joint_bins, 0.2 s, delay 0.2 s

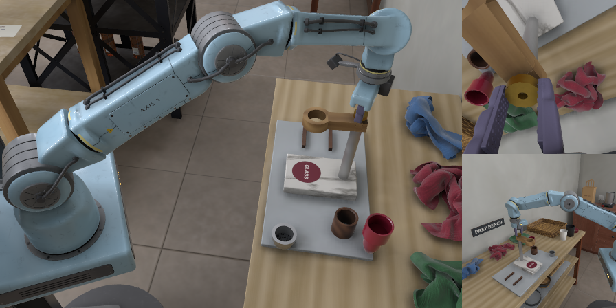R joints -3 58 -6 44 -23 94 16, 749 8 259, 0 0 -100, 72 70 0, 29. Torso joints 584. Base. Camera 243 -598 890, 21 65 -73, 95 -31 -1

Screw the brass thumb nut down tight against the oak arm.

127 129 123 126 133 129 153 67 128 128 128 128
